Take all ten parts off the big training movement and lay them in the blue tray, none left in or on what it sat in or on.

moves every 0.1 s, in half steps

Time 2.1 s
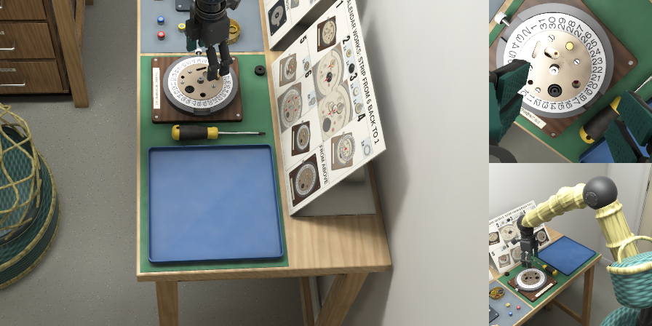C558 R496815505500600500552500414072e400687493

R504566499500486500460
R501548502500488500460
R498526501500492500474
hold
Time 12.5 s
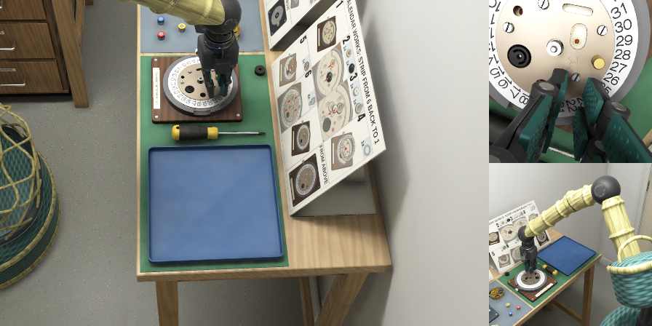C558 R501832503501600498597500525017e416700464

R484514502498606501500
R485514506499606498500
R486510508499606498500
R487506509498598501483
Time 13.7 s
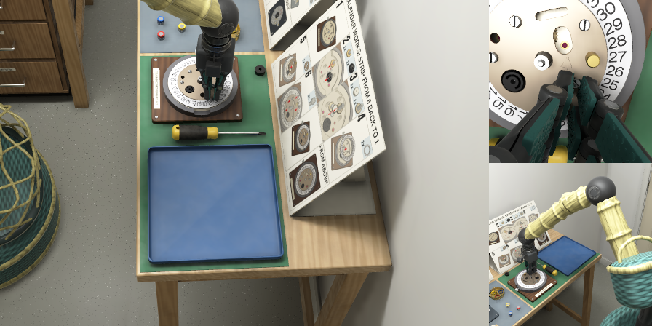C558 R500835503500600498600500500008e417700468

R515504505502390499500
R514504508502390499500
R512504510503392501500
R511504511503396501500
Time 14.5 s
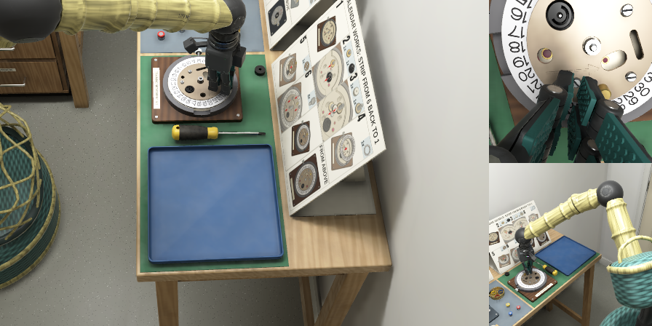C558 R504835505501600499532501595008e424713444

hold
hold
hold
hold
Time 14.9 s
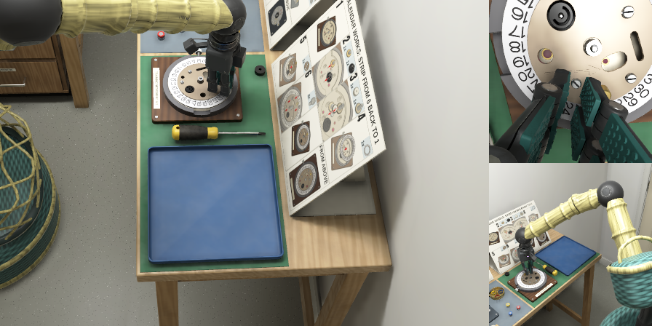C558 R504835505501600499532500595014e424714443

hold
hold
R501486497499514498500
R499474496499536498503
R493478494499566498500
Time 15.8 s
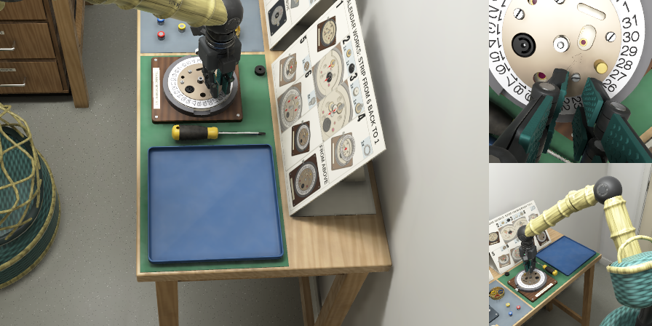C558 R502831503500600499594500534017e417702459

R482512498497606499500
R484514502500606500500
R485514506500606500500
R486510508498606501500
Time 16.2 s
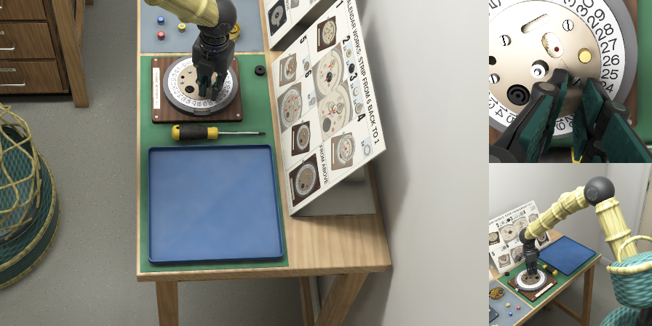C558 R498834503500600499589500455017e414696478

R487506509498596501483e487490595
R494504507498558501500e491496561
R497504499498510501500
R504502494501456502500
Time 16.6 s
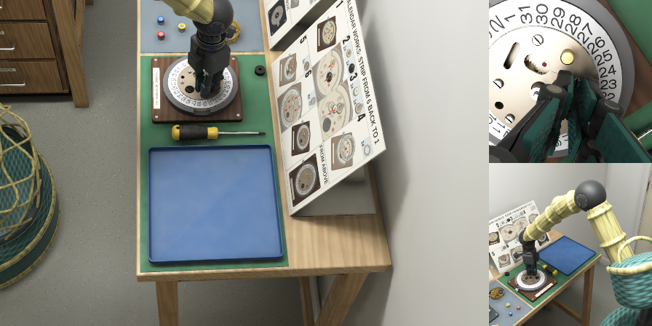C558 R497835504499600499561499421008e412695490

R507502491501414502500
R512502491500396500500
R514502492500392500500
R516502498503390501500
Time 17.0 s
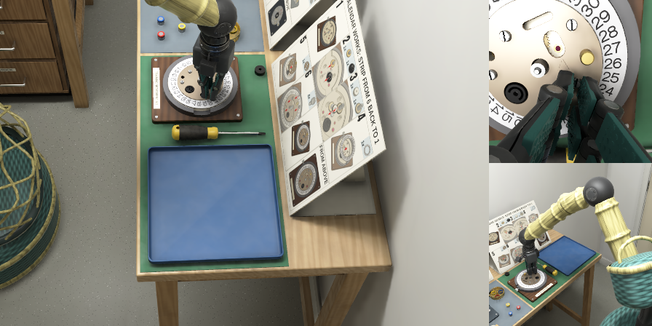C558 R499835503500600498595500470008e415698473

R515504501503390501500
R515502505502390499500
R514502508502392499500
R512502510502390499500
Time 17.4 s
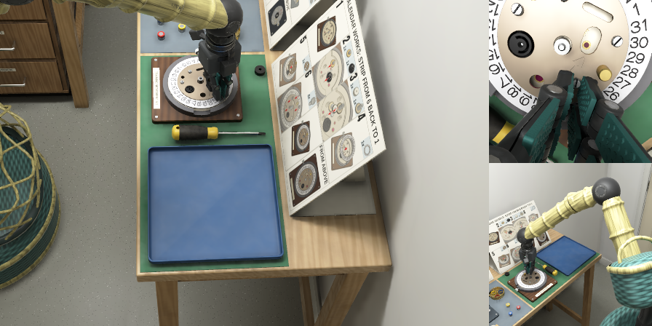C558 R502835503500600498587501549008e420706455

R511502511502394499500
R506502510502420499500
R503502507502450499510
R501502504502474499506
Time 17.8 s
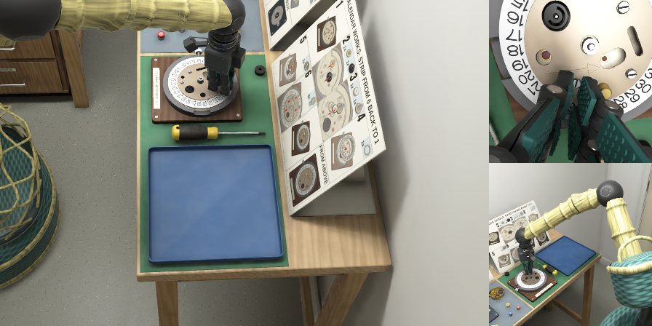C558 R504835505501600499535501594008e423713445

R501498502502492499500
R499486498500514500500
R499474496500536500503
R495478493500566500500
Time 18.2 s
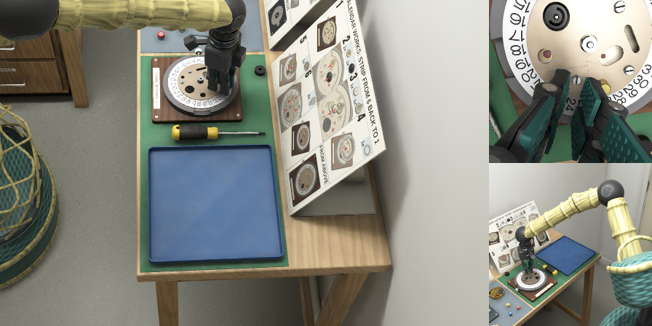C558 R504832505501600499544500590014e422711445

R490492491499592498500
R488500492497602499500
R486500492500606500500
R485504495500606500500
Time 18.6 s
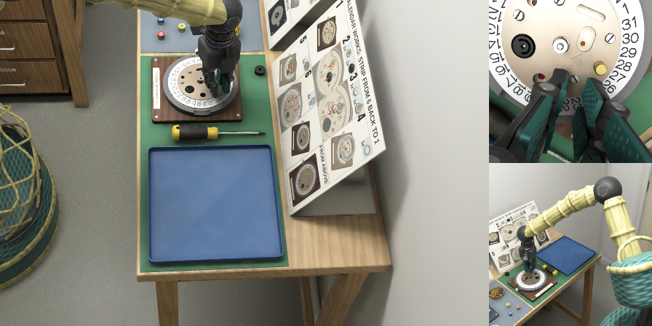C558 R502831503501600499594500535017e417702458

R484512498498606501500
R484516502498606501500
R485514506497604499500
R486508508497606499500
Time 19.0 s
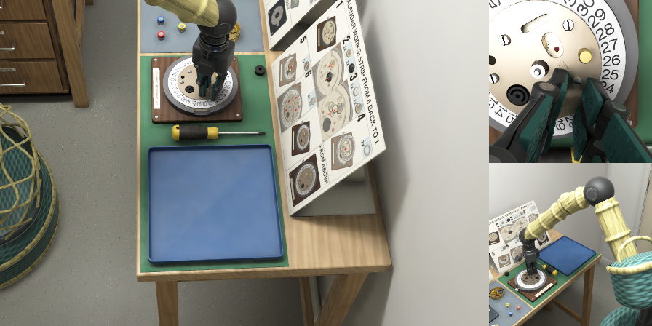C558 R498835503500600498589500455017e414696478

R486504509500598500483
R494504507500558500500
R500504500498510501500
R505502496501456502500
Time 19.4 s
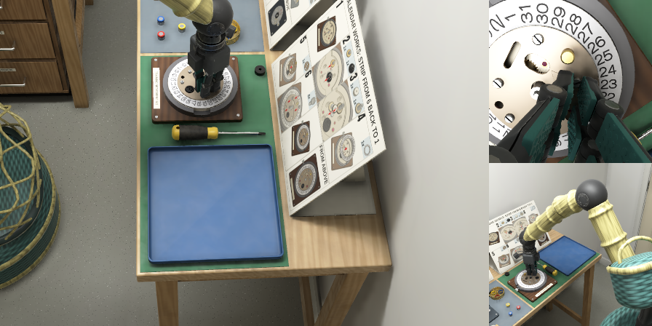C558 R497835504499600499561499421008e412695489

R510502492501414502500
R512502491500396500500
R515502494500392500500
R515502499500390500500
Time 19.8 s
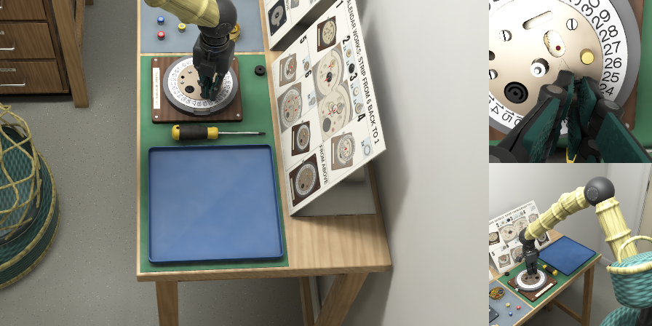C558 R499835503500600498595500470008e416698472

R515502501503390501500e521532415
R515502505503390501500e522538419
R514502508502390499500
R512502510502390499500
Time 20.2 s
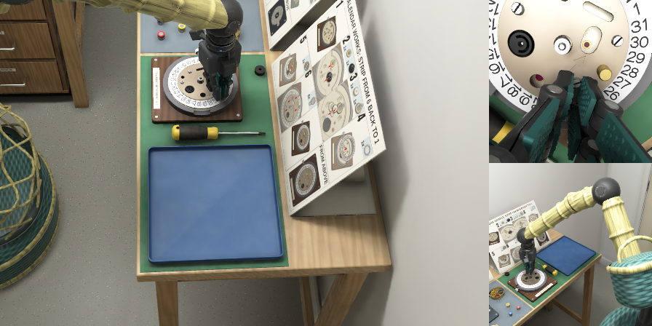C558 R503835503501600498581501558008e420706455

R509502514503396501500
R506502510503420501500
R503502507502448499510
R501500504501474497506
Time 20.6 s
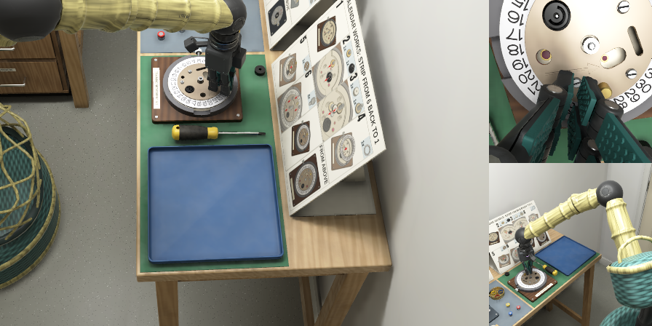C558 R504835505501600499535501594010e424713445

R501496502502494499500
R499486498502514499500
R498476494500534500503
R493480492499566498500
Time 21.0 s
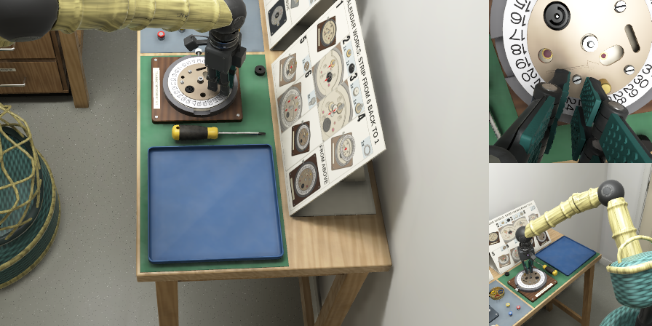C558 R504832505501600499544500590017e422711445

R491492493499594498500
R488498492498604501500
R486500492498604501500
R485504495500606500500
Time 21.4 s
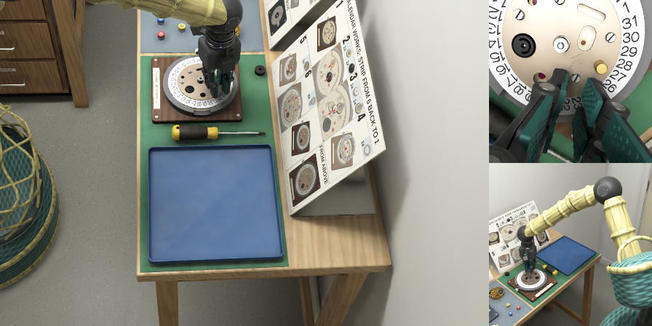C558 R502831503501600498594500535017e417702459

R482512498500606500500
R484514502498604501500
R485514506498606501500
R487510509497606499500
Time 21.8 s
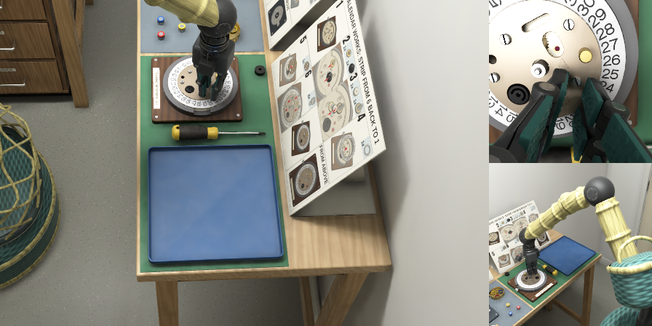C558 R498834503499600499589500455017e414696477

R488504509497598499483
R493502505498558501500
hold
R500502500
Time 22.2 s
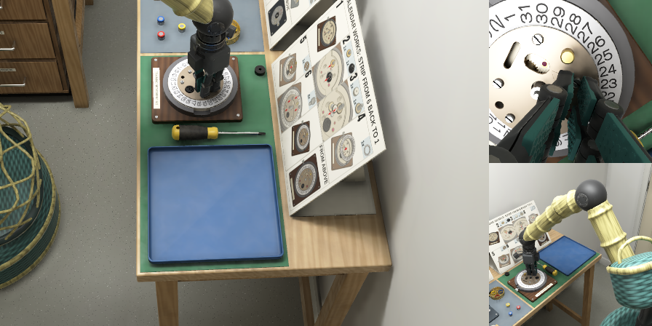C558 R497835504499600499559499420008e412695490

R500502500500498500500
hold
hold
R505502496500454500500
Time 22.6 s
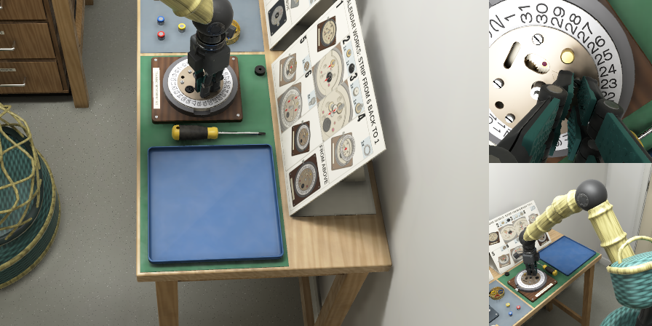C558 R497835504499600498563499423008e412695490

R510502492501410502500
R513502491501394502500
R515502494502392499500
R515502499502392499500
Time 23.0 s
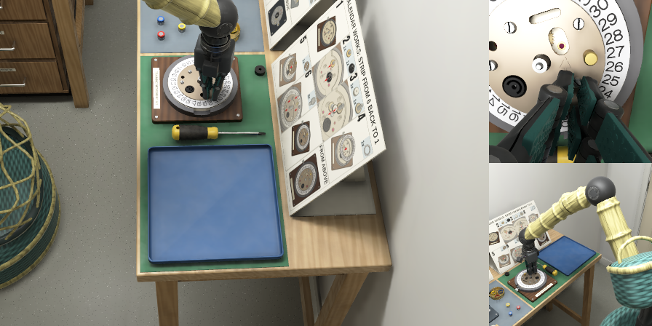C558 R500835502500600498600500490008e416698472

R516502502503392501500
R515502505503390501500
R514502508502390499500
R511502511502390499500
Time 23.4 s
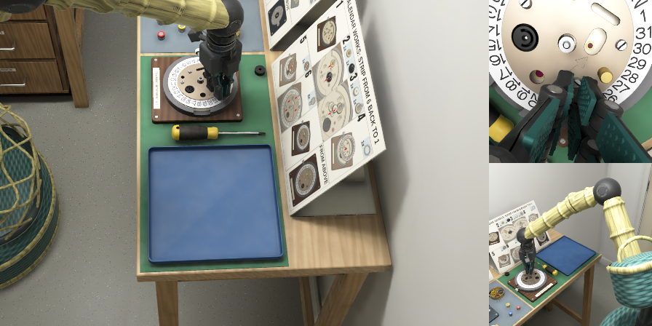C558 R503835504501600498575501566008e420706454

R509502514502396499500
R506502510503420501500
R503502507503448501510
R500500504502474499506
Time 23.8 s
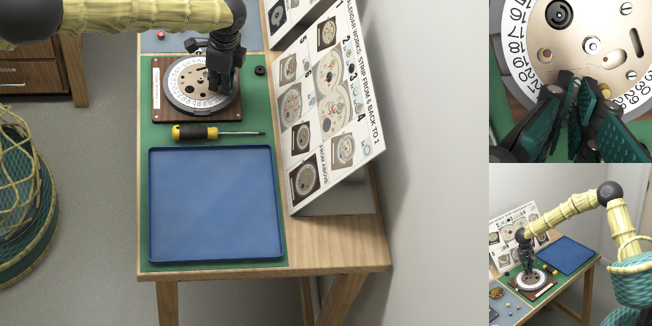C558 R505835505501600498533501595012e424714444

R498496501502494499500
R500486500502514499500
R499476496499536498503
R493480494499566498500
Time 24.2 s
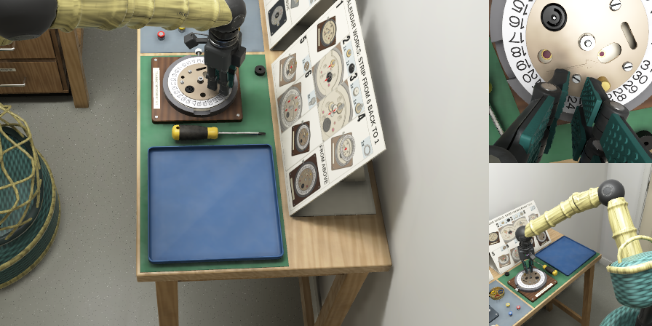C558 R504832505501600499550500586017e422711445

R490492491500592500500
R490498491500604500500
R488500492498606501500
R483504496498606501500
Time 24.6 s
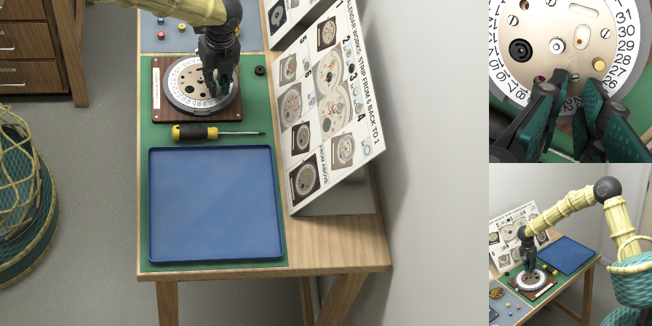C558 R502831503500600499594500535016e417702458

R482512498497606499500
R484516502497606499500
R485514506500606500500
R486508508500604500500
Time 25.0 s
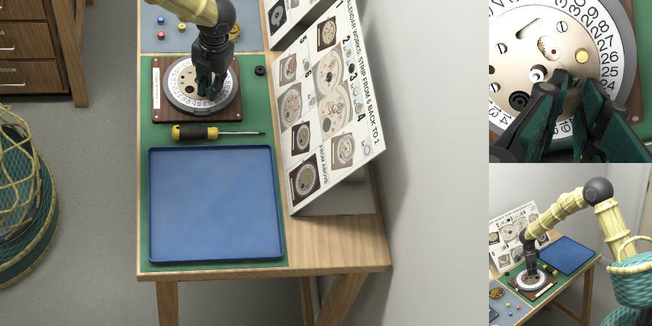C558 R498835503499600499584500446016e414697477

R488504509498596501483
R494502507498558501500
R499502503500510500500
R502502495500456500500
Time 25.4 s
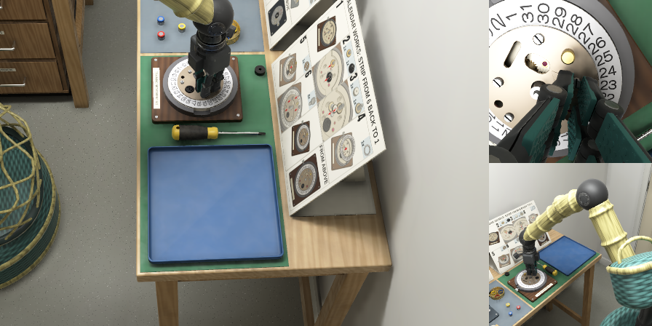C558 R497835504499600499565500424008e412695488

R507502491500416500500
R512502491501398502500
R515502494501392502500
R515502499500390500500
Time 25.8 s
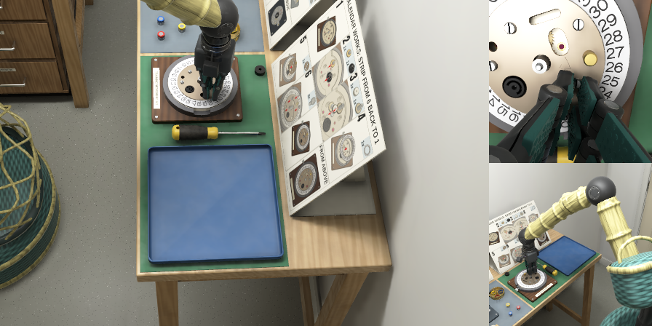C558 R500835503499600498600500491008e416699471

R515502501502392499500
R515502505503392501500
R514502508503390501500
R512502510502392499500
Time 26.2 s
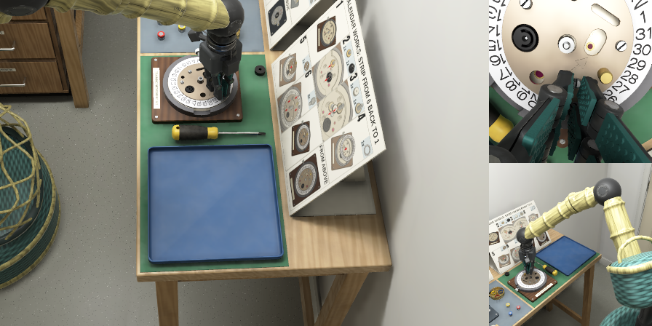C558 R503835504500600498575501566008e421707453

R509502512502396499500
R506502510502420499500
R503500507503450501510
R501500504502474499506
